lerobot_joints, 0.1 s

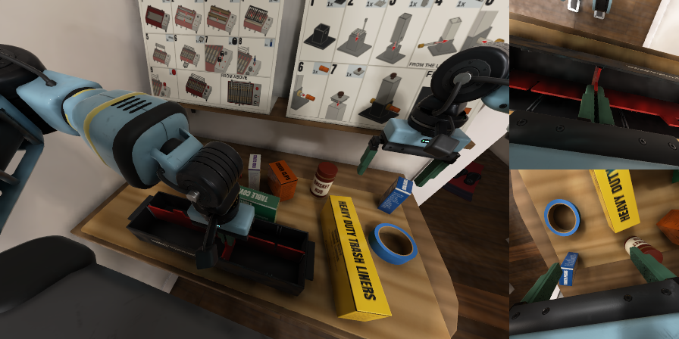R joints 137 35 -100 89 -74 91 -127, 550 -190 199, 0 0 -100, 0 100 0, 110. L joints 138 37 -109 136 -84 75 -84, 339 131 99, 0 0 -100, -1 100 0, 3. Torso joints 390. Base. Camera 198 24 477, 68 22 -70, 30 -95 0
{"right_j1.pos": 137.2, "right_j2.pos": 35.0, "right_j3.pos": -99.9, "right_j4.pos": 89.2, "right_j5.pos": -74.4, "right_j6.pos": 91.3, "right_j7.pos": -126.9, "right_grip.pos": 100, "left_j1.pos": 137.5, "left_j2.pos": 37.0, "left_j3.pos": -108.5, "left_j4.pos": 135.7, "left_j5.pos": -83.7, "left_j6.pos": 74.5, "left_j7.pos": -84.2, "left_grip.pos": 3, "t1.pos": 390.1, "forward.pos": 0.0, "left.pos": 0.0, "turn_left.pos": 0.0}

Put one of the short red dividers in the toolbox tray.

{"right_j1.pos": 137.0, "right_j2.pos": 35.0, "right_j3.pos": -100.0, "right_j4.pos": 89.2, "right_j5.pos": -74.5, "right_j6.pos": 91.1, "right_j7.pos": -127.0, "right_grip.pos": 100, "left_j1.pos": 136.1, "left_j2.pos": 36.8, "left_j3.pos": -109.6, "left_j4.pos": 135.7, "left_j5.pos": -85.9, "left_j6.pos": 73.7, "left_j7.pos": -83.7, "left_grip.pos": 0, "t1.pos": 391.4, "forward.pos": 0.0, "left.pos": 0.0, "turn_left.pos": 0.0}
